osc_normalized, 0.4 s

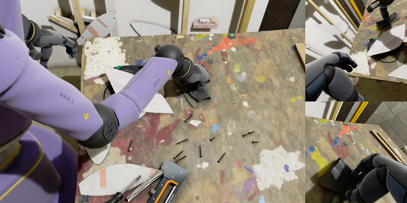R 591 -347 26, -6 4 -100, 87 -49 -7, 26, tips 17 20 106, 26 61 106, 7 61 106. L 342 -62 154, -13 0 -99, -99 0 13, 83, tips 17 11 104, 26 -92 107, 7 -92 107. Camera 57 -660 881, 41 36 -84, 65 -76 -1

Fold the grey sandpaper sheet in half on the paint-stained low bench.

[-0.003, 0.000, 0.028, 0.000, 0.000, 0.000, 0.39, 0.000, 0.000, 0.000, 0.000, 0.000, 0.000, 0.000, 0.000, 0.000, 0.000, 0.000, 0.000, 0.000, 0.000, 0.000, -1.00, 0.000, 0.000, 0.000, 0.000, 0.000, 0.000, 0.000, 0.000, 0.000]
